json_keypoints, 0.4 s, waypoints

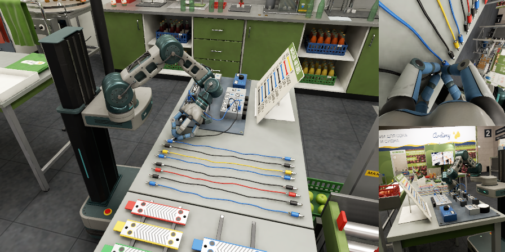R 358 -149 873, -55 -53 -65, -82 19 54, 9, tips 0 -18 156, 11 0 152, 0 10 152, -19 0 155. Base. Camera 572 -1043 1584, -14 80 -59, 99 17 -1
{"arm": {"points": [423.6, -85.0, 950.8, 369.7, -151.5, 865.5, 345.9, -146.0, 881.2], "thumb": [0.0, -18.1, 155.7], "index": [10.8, 0.0, 151.7], "middle": [0.0, 9.9, 152.0], "ring": [-18.9, 0.0, 155.1]}, "base": [0.0, 0.0, 0.000]}

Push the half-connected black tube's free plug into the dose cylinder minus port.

{"arm": {"points": [424.0, -85.2, 969.6, 366.6, -151.1, 886.7, 349.8, -147.2, 897.8], "thumb": [0.0, -11.0, 152.5], "index": [8.4, 0.0, 150.7], "middle": [0.0, 7.7, 150.8], "ring": [-8.8, 0.0, 150.6]}, "base": [0.1, 0.0, 0.000]}
